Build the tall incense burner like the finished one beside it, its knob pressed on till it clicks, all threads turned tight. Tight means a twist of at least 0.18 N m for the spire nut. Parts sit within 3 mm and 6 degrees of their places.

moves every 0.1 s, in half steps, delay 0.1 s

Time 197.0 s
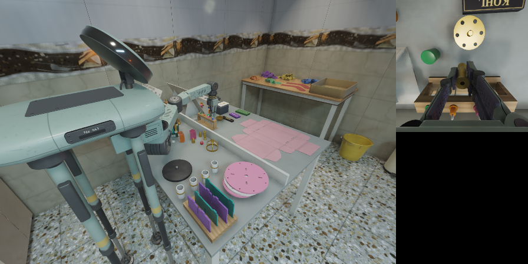C531 R523647569500600500560500420018e457599508

R465398485509520498500
R458406479511524499500
R464430481509520498500
R476456488504514499500
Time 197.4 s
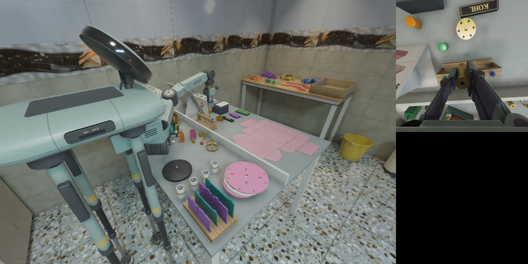C531 R516624565502600507548505413018e448587505

R489480495
R498494500500502500500
hold
R500500500
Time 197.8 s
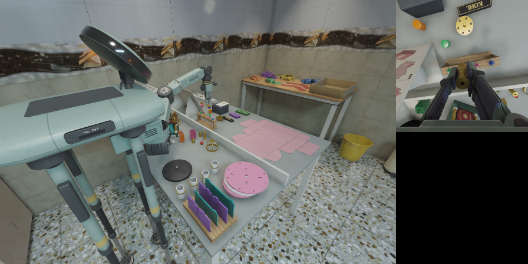C531 R513618564504600509543506410018e444584504

hold
B496504500
B490510500
B482516500
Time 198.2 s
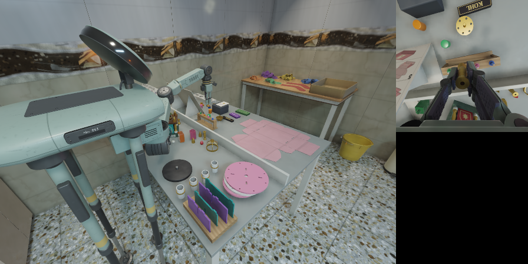C531 R513618564503600509543506410018e443584504

B475522500
B470528500
B465533500
B460537500
